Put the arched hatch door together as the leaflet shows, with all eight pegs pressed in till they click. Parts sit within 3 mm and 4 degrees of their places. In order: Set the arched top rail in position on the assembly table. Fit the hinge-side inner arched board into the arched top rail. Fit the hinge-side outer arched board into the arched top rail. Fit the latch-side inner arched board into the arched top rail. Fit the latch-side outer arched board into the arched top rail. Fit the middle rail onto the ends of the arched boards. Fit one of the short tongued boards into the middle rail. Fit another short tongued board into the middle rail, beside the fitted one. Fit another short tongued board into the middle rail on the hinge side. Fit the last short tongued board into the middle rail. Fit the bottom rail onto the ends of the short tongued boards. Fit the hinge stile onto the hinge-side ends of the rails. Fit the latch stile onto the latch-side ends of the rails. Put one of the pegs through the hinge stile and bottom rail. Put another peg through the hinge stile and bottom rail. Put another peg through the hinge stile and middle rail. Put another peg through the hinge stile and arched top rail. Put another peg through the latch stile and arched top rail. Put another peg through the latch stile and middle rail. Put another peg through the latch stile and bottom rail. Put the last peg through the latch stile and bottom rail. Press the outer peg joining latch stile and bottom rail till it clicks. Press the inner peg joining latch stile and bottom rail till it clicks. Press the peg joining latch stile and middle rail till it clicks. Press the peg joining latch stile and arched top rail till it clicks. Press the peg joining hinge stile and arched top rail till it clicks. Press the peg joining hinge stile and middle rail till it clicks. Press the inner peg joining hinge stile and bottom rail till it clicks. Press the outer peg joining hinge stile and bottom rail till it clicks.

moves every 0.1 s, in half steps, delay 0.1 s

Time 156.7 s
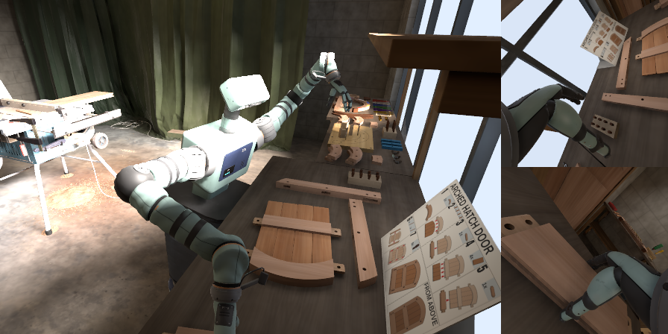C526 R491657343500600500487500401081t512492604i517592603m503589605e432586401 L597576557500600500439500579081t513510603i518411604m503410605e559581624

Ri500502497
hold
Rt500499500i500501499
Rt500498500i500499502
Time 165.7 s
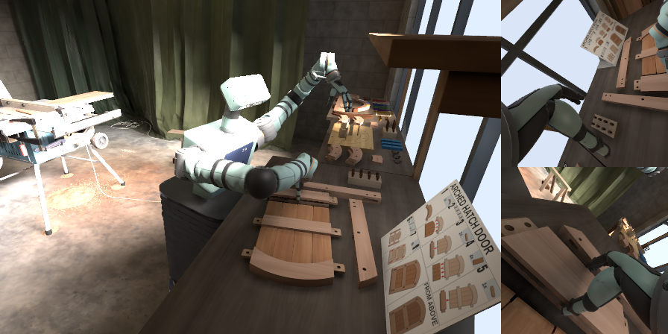C526 R554654505500600501522499598075t513498605i518586605m504585605e509597424 L597576557500600500439500579081t513510603i518411604m503410605e559581624

R497508501t501500500i501500500m500500501
Rt500499500m500501500
Rt500499501i500501500m500502500
Rt500500501i500501500m500503500
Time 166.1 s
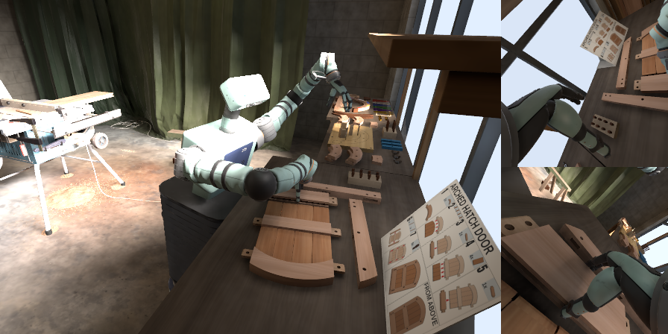C526 R554656505500600501521499598080t513495604i518588605m503586606e509598424 L597576557500600500439500579081t513510603i518411604m503410605e559581624

Rt500500501i499502499m500503500
Rt501500500i500502499
Rt501501500
Ri500500501
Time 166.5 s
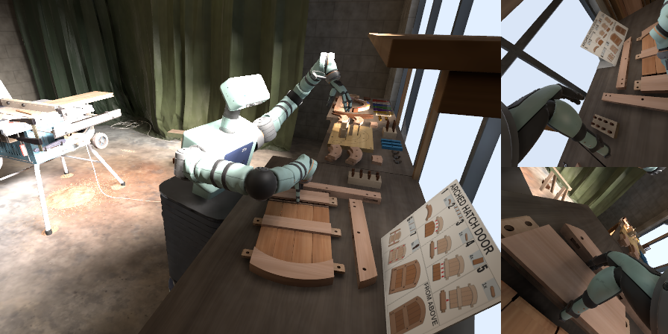C526 R554656506500600500521500598081t513492604i518589604m503589606e509598424 L597576558500600500439500579081t513510603i518411604m503410605e559581624

Ri500498501
hold
Rt500501500
Rt500502500
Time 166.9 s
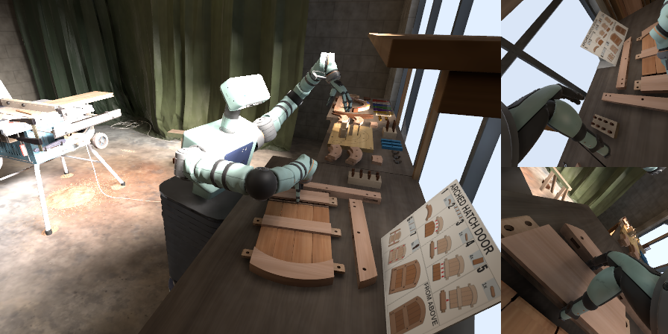C526 R554656506500600500521500598081t514493604i518589604m503589606e509598424 L597576558500600500439500579081t513510603i518411604m503410605e559581624

Rt500503500
Rt500504500i500499500
hold
Rt500505501
hold
Rt500505501i500499501
hold
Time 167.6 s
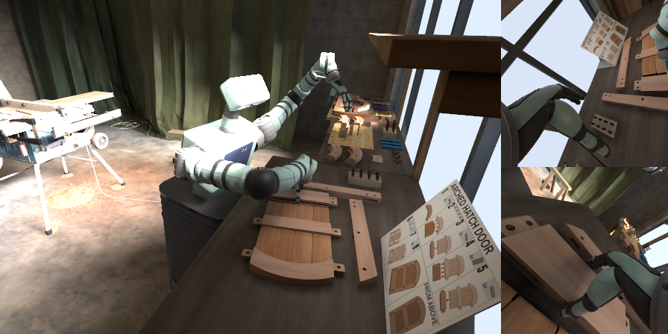C526 R554656506500600500521500598080t514496604i518589604m503589606e509598424 L597576557500600500439500579081t513510603i518411604m503410605e559581624

Rt501505501i500497501
Rt501506502
Rt501505501
Ri500496501
hold
Rt500505501
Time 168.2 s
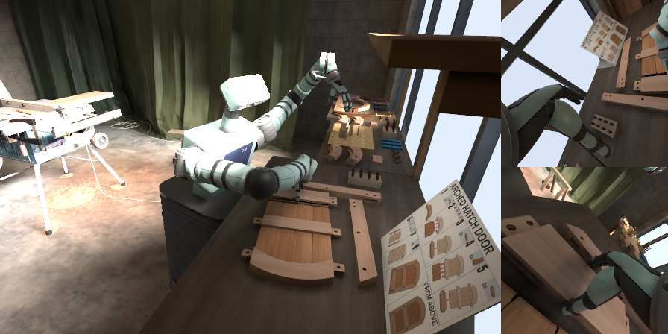C526 R554656506500600500521500598079t514498605i518589604m503589606e509598424 L597576558500600500439500579081t513510603i518411604m503410605e559581624

Ri499494501
Ri499493502
Ri499491502
Ri500490503
Ri500488503
Ri500487503
Ri499486503
hold
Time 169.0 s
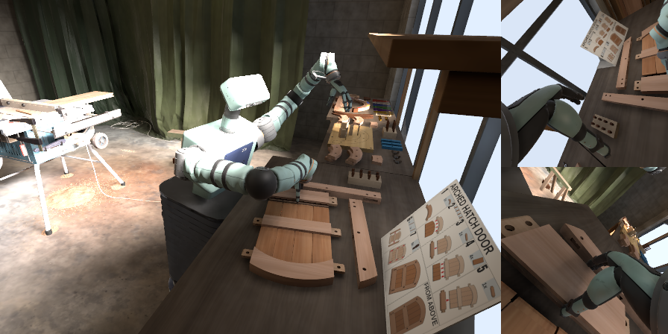C526 R554656506500600500521500598079t514496605i518586605m503589606e509598424 L597576558500600500439500579081t513510603i518411604m503410605e559581624

Rt500508501
hold
Rt501511502
hold
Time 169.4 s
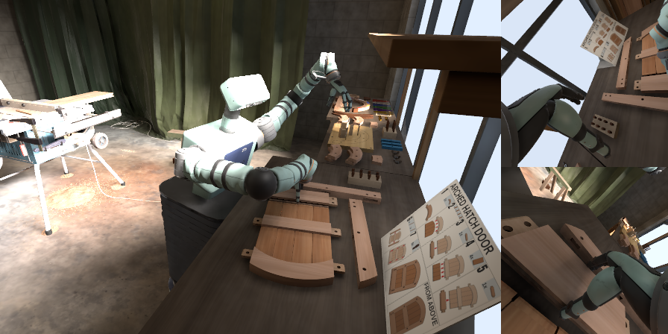C526 R554656506500600501521499598080t514494604i517583606m503589606e509598424 L597576557500600500439500579081t513510603i518411604m503410605e559581624

Rt501513502
Rt501514502
hold
Rt501515502
hold
Rt501516502i500489502
hold
Rt501517502
hold
Rt500517502i500488502
Rt500518502
hold
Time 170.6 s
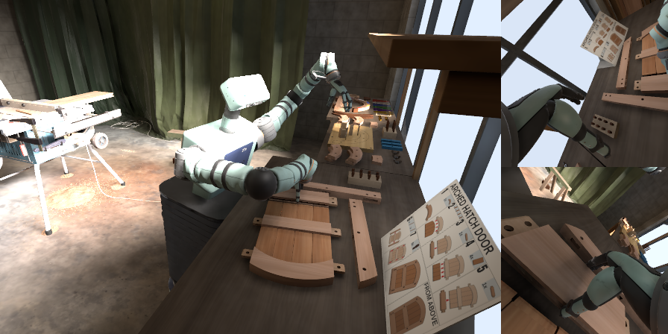C526 R554656506500600501521499598079t514496605i518585605m503589606e509598424 L597576557500600500439500579081t513510603i518411604m503410605e559581624

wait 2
Rt501518502i500486502m500499500
Rt501511502i500490502m500503498
Rt500509502i500492502
Rt500506502i499493502
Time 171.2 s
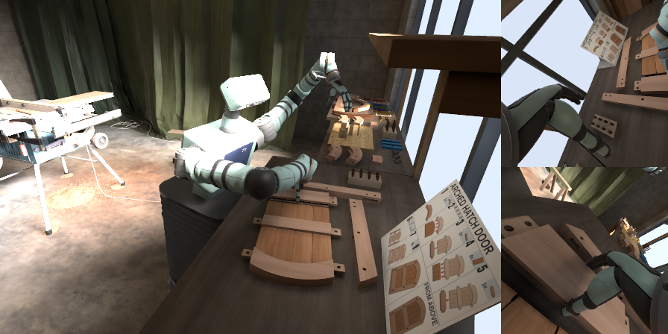C526 R554656506500600500521500598078t514497605i518586605m503589605e509598424 L597576558500600500439500579081t513510603i518411604m503410605e559581624

Rt500505501i499494502
Rt500503501i499494502
Rt500503500i499494501
Rt500501500i499495501
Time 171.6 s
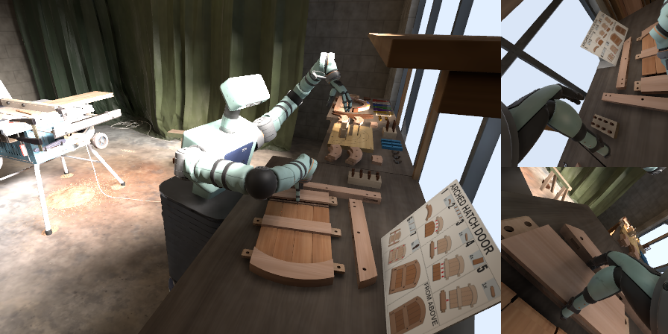C526 R554655506500600500521500598081t513495605i518588605m503592604e509598425 L597576558500600500439500579081t513510603i518411604m503410605e559581624

Rt500501500
Rt501502500i500498501
Rt501501499i501500500
Ri500502499
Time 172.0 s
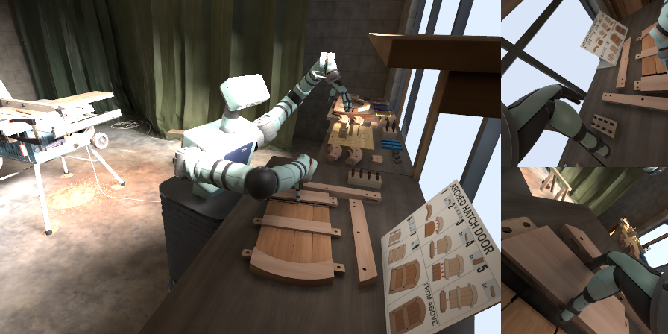C526 R554655506500600500521500598081t513490602i517585605m503592604e509598424 L597576557500600500439500579081t513510603i518411604m503410605e559581624

Rt501501499i500503499
Rt501499498
Rt500489497i500495502m500498501
Rt499485493i500495501
hold
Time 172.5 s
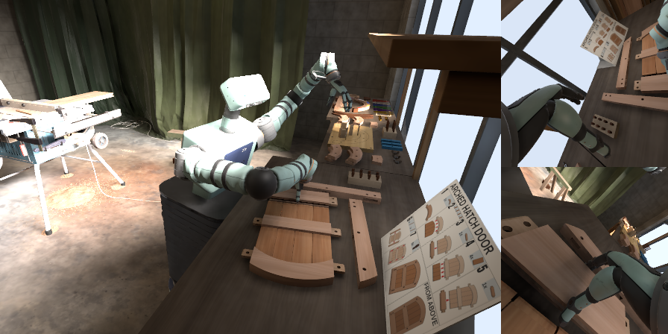C526 R554656506500600500521500598081t514487600i517587605m503592604e509598424 L597576557500600500439500579081t513510603i518411604m503410605e559581624

Rt500495496i500496501m500498500
Rt500501500i500496501m500498500
Ri500496501m500497500
Rt500503502i500495501m500497501
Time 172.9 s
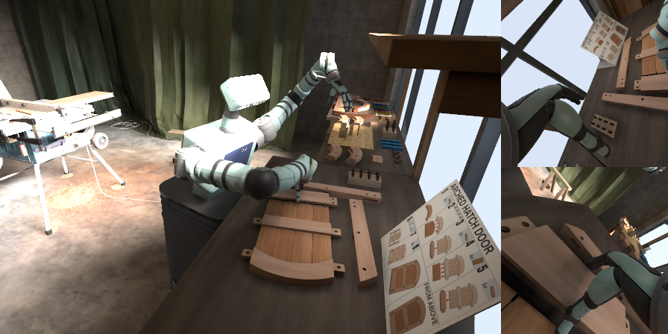C526 R554656506500600500521500598081t513476594i517582606m503589605e509598424 L597576558500600500439500579081t513510603i518411604m503410605e559581624

Rt500504502i500495501m500497501
Rt500505502i500494501m500497501
Rt500509504i500491500m500494501
Rt500509504i500491499m500494500
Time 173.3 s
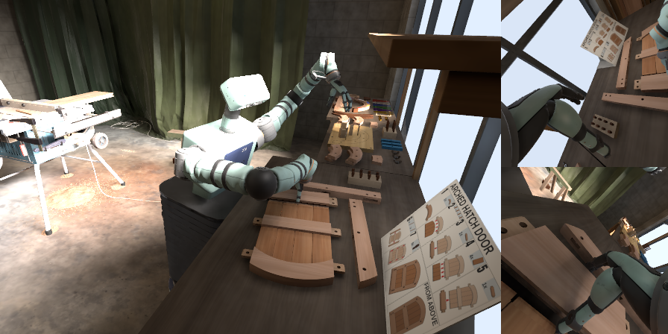C526 R554656506500600500521500598081t513481598i517578607m503585606e509598424 L597576558500600500439500579081t513510603i518411604m503410605e559581624

Rt501509504i500492499m500495500
R496496498496500500500t501510503i500491499m500495499
R498492499488500502500t500504501i500493500m500498500e510478517
R499488497485500504500t500499499i500495500m500501500e510468522
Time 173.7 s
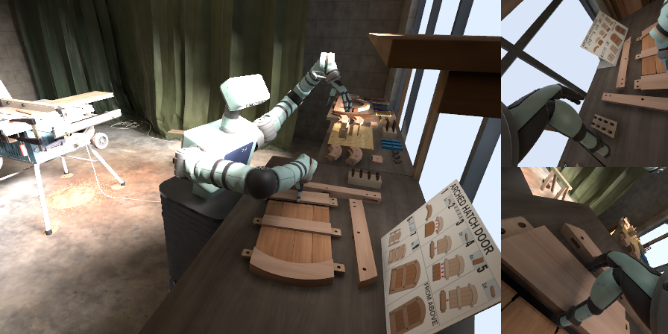C526 R554656505500600499521501598078t513487601i518576606m503579606e509597425 L597576557500600500439500579081t513510603i518411604m503410605e559581624

R497486497485500504500t499495498i500496500m500502500
R494490489488500502500t499495498
R491496474t500497500i500516498m500513499
R492498468t499504502i500519496
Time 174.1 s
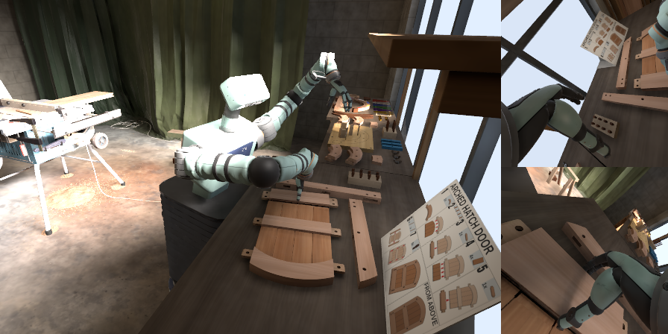C526 R554654504497599488521512597081t512484600i518575606m503580605e511591428 L597576558500600500439500579081t513510603i518411604m503410605e559580625

R493498471500500500500t500504502i500519494
R493496482t501503502i500506498m500503499
R494496489
Ri500496502
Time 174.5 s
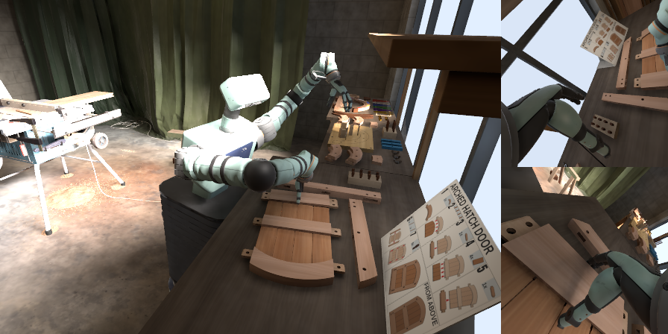C526 R553654498497599488521512597081t512486602i518596601m503594604e508591424 L597576557500600500439500579081t513510603i518411604m503410605e559580625

Rt500501500m500498500
Ri500497501m500498500
Ri500497501
hold
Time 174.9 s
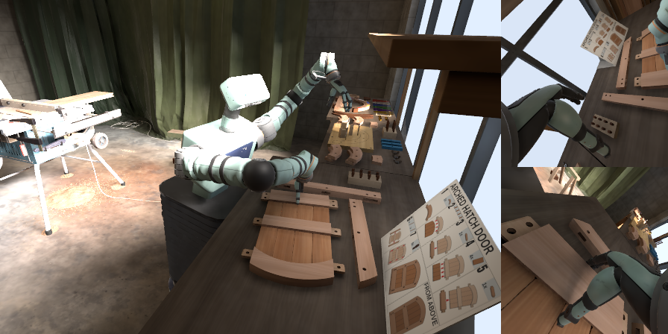C526 R552654498497599488521513597081t513487602i518593603m503593604e507591424 L597576558500600500439500579081t513510603i518411604m503410605e559580625

hold
Ri500498500
R498496504
R500490509t500503501i500499500m500498501
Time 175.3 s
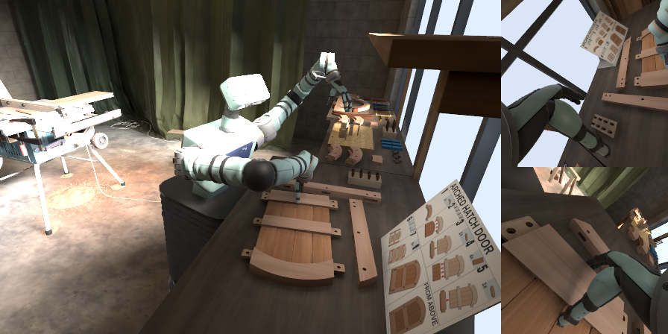C526 R552654498497599488521513597081t513487602i518591603m503592604e507591424 L597576557500600500439500579081t513510603i518411604m503410605e559580625

R503466503505504498500t500508502i500502499m500493501
R508442491512512497500t500511502i500503499m500489501
R523444467510528498500i500503499m500493501
R542458444505544498500m500494501e473468482
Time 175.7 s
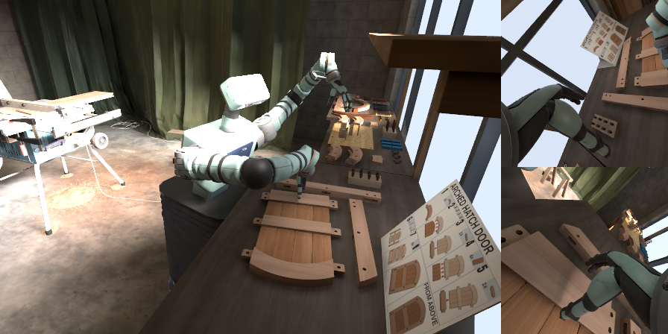C526 R555646497498600493528507596080t513496604i518593602m503583605e506589423 L597576558500600500439500579081t513510603i518411604m503410605e559580625

R553472434503556497500t500510501i500494502m500497500
R558484427503562499500t499501500i500498501
R559492425501562498500i500494503
R559496425502562496500i500492502
